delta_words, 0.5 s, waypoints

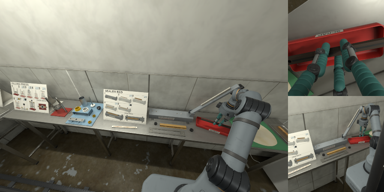R 597 665 472, 0 100 2, -99 0 -11, 25. Camera 776, 0 63 78, 100 0 0

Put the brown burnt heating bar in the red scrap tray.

R right 36 down 32 away 5 tipaway 1 cw 1 tipright 1 close 6
